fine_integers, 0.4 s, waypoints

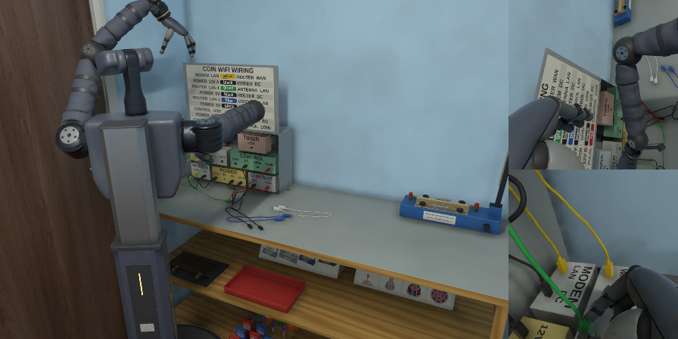R 685 -159 898, 61 -36 -71, 50 86 0, 4, tips 15 33 124, 17 59 126, 7 46 63, -10 43 56, -22 42 51. L 423 -93 1450, 15 16 -97, -13 98 15, 96, tips 15 12 123, 21 -106 124, 4 -106 125, -13 -107 122, -28 -104 102. Base. Camera -1350 -372 1599, 94 -1 -35, -2 -100 -3
68540,-15919,89846,6213,22863,-2533,393,1547,3312,12425,1657,5855,12554,661,4555,6271,-1010,4299,5583,-2182,4203,5109,42314,-9275,145026,-1716,29630,2328,9600,1506,1203,12307,2109,-10570,12422,400,-10624,12529,-1254,-10688,12155,-2815,-10439,10221,0,0,0

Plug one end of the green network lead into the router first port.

68852,-16166,89959,6229,22846,-2547,0,1851,5689,11523,2011,3518,11516,658,4556,6285,-1023,4327,5561,-2116,4122,5196,42323,-9324,145019,-1715,29629,2333,9600,1502,1197,12309,2111,-10564,12424,400,-10618,12530,-1256,-10692,12154,-2816,-10436,10223,8,0,-5
